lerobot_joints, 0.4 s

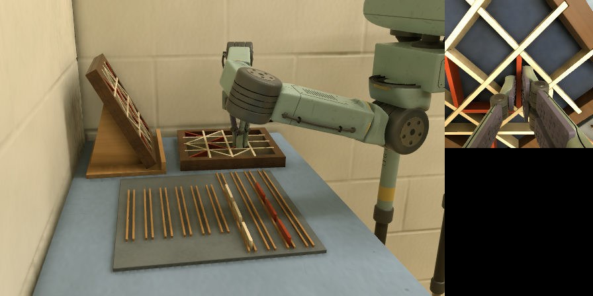R joints -5 104 79 116 72 94 35, 466 -346 860, 0 1 -100, -53 85 1, 8. Torso joints 561. Base. Camera 956 851 1281, -33 -89 -32, -94 34 0
{"j1.pos": -4.8, "j2.pos": 104.1, "j3.pos": 79.0, "j4.pos": 115.9, "j5.pos": 72.2, "j6.pos": 94.0, "j7.pos": 35.2, "grip.pos": 7, "t1.pos": 560.7, "forward.pos": 0.0, "left.pos": 0.0, "turn_left.pos": 0.0}

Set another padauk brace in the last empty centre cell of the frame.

{"j1.pos": -7.3, "j2.pos": 106.1, "j3.pos": 75.3, "j4.pos": 115.9, "j5.pos": 68.7, "j6.pos": 96.1, "j7.pos": 34.4, "grip.pos": 15, "t1.pos": 560.8, "forward.pos": 0.0, "left.pos": 0.0, "turn_left.pos": 0.0}
